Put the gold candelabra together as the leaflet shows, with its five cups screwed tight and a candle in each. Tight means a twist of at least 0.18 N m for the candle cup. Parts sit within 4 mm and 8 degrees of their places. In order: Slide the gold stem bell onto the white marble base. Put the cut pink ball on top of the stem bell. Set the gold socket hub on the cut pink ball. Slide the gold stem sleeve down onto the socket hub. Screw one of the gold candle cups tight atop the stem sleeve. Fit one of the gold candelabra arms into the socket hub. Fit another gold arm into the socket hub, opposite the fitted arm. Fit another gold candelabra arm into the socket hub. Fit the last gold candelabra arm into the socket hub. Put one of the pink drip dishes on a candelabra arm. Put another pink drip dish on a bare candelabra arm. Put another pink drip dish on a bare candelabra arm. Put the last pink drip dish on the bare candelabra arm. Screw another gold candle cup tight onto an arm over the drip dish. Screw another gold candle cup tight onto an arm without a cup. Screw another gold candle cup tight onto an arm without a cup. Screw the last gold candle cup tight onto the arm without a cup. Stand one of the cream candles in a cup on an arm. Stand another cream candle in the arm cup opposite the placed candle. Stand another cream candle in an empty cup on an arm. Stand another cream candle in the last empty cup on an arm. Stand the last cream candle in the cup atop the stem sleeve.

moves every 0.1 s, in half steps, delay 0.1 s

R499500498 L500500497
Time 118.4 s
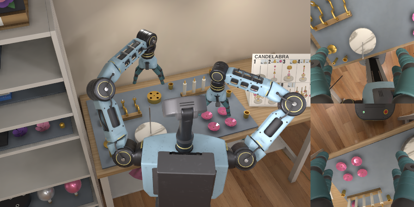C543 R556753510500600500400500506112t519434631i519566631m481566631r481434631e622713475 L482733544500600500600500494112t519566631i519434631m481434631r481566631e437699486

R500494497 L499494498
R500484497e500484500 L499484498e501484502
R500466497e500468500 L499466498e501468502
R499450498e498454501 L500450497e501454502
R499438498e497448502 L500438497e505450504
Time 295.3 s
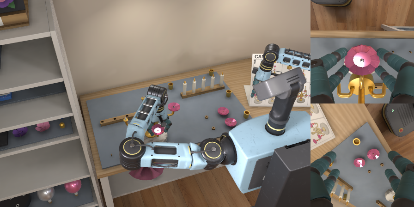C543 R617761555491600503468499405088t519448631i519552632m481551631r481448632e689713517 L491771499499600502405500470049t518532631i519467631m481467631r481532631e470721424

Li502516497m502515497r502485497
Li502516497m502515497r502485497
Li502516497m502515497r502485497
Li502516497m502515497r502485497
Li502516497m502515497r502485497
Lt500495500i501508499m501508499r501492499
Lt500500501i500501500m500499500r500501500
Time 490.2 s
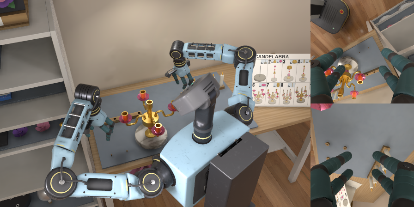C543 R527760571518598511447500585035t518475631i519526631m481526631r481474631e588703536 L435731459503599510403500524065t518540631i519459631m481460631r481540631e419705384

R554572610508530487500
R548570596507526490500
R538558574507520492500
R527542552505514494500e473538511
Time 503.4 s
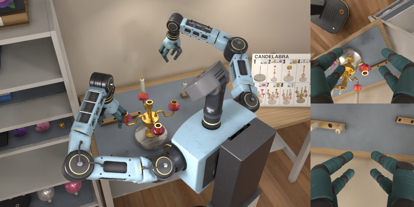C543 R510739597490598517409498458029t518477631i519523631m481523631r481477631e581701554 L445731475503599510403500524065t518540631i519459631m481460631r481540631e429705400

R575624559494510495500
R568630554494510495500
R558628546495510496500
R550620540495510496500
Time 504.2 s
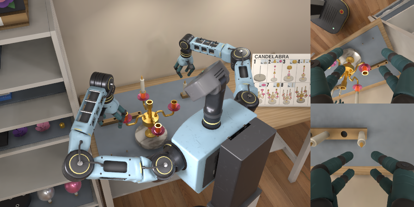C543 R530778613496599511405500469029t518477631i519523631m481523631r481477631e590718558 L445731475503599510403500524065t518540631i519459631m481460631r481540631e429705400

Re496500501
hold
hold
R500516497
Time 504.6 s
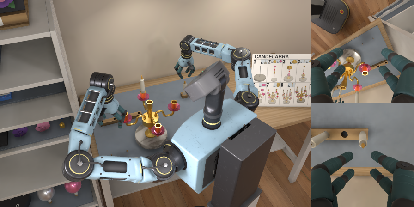C543 R530779614496599511405500469029t518477631i519523631m481523631r481477631e590718558 L445731475503599510403500524065t518540631i519459631m481460631r481540631e429705400

R499536496
R501558494
R499568496
R500564497
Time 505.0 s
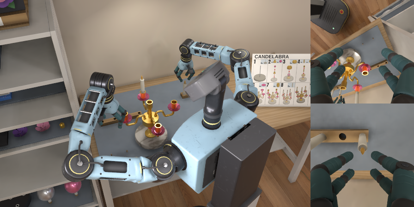C543 R530786613496599511405500469029t518477631i519523631m481523631r481477631e590720558 L445731475503599510403500524065t518540631i519459631m481460631r481540631e429705400

R500550497
R500528497
hold
hold
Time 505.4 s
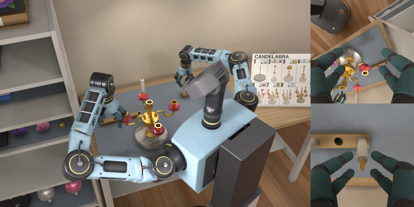C543 R530795613496599511405500469029t518477631i519523631m481523631r481477631e589724558 L445731475503599510403500524065t518540631i519459631m481460631r481540631e429705400

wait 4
R500498497
hold
hold
R500498497t500511500i500488500m500488500r500512500
hold
Rt500506501i500495500m500494500r500506500
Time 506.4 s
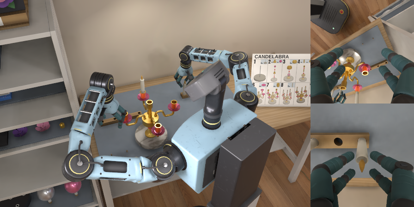C543 R530795613496599511405500469020t518482631i519518631m481518631r481482631e589724558 L445731475503599510403500524065t518540631i519459631m481460631r481540631e429705400

Rt500502498i500494497m500495497r500505497
Rt500507496i500486493m500490494r500510494
Rt500511494i500480490m500484492r500516492
R500488497i500482492m500487494r500513494
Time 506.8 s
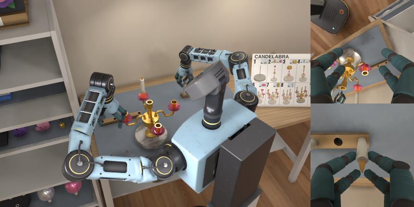C543 R530795613496599511405500469015t518484630i519516631m481508628r481491628e589724558 L445731475503599510403500524065t518540631i519459631m481460631r481540631e429705400

R500470497t500512495i500481492m500491496r500509496
R500446493t500512496
R496422485e506470498
R489402468500492500500e509458496
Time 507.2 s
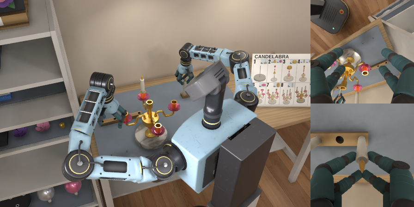C543 R529789613496599511405500469015t518484630i519515631m481506627r481494627e590723558 L445731475503599510403500524065t518540631i519459631m481460631r481540631e429705400

R480384447499482498500
R473376428499470498500
R469372416499460498500
R468376409499452498500
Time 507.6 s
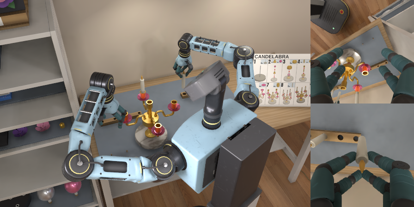C543 R525769603495599511409500458015t518484630i519515631m481506627r481494627e593715557 L445731475503599510403500524065t518540631i519459631m481460631r481540631e429705400

R465378404499450498500e497456490
R461386396499448498500e492456489
R457396387500448500500e484456489
R454412377500448500500e476462491
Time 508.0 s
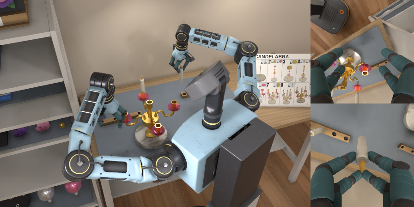C543 R519748586492599510426501433015t518484630i519515631m481506627r481494627e594708555 L445731475503599510403500524065t518540631i519459631m481460631r481540631e429705400

R451430369499448498500e468464491
R447450362499448498500e460468493
R445468356499448498500e455472494
R446484353499448498500e450476493
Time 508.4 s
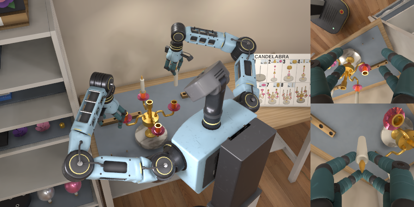C543 R510736563490599508451502413015t518484630i519515631m481506627r481494627e590701553 L445731475503599510403500524065t518540631i519459631m481460631r481540631e429705400

R445494351497448500500e441478492
R445498351498448501500e433478488
R443500350498448501500e422478484
R443500350498448501500e416478479
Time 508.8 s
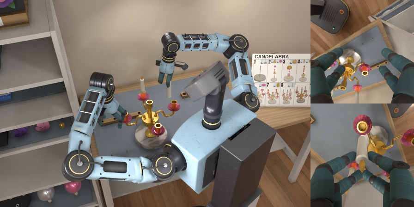C543 R500734537489599505481503402015t518484630i519515631m481506627r481494627e580697552 L445731475503599510403500524065t518540631i519459631m481460631r481540631e429705400

R443500350497448500500e408480472
R445502356497450500500e406484466
R449508363498452501500e410488461
R458514386498460501500
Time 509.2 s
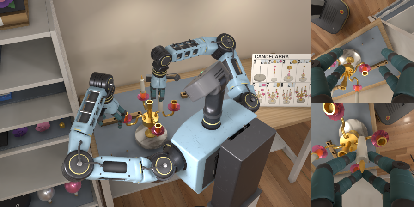C543 R489735511489599502511503401015t518484630i519515631m481506627r481494627e564692547 L445731475503599510403500524065t518540631i519459631m481460631r481540631e429705400

R471520416498468501500
R484520449497480502500
R493514475
R501506492498496501500
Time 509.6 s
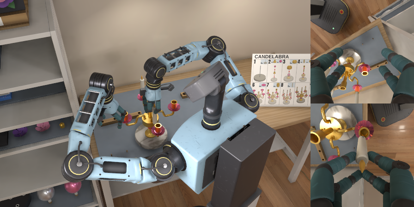C543 R484738497488599499529503404015t518484630i519515631m481506627r481494627e553692541 L445731475503599510403500524065t518540631i519459631m481460631r481540631e429705400

hold
hold
hold
hold
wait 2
